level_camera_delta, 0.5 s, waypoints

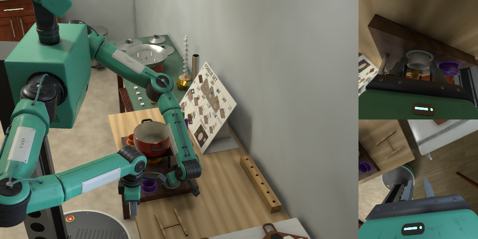R -131 1044 958, 0 100 1, 5 1 -100, 28. L -11 1258 1320, -33 76 56, -86 0 -51, 70. Base. Camera 1309, 1 58 81, 100 -2 0

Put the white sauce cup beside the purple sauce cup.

R500500500 L500467499500500500500
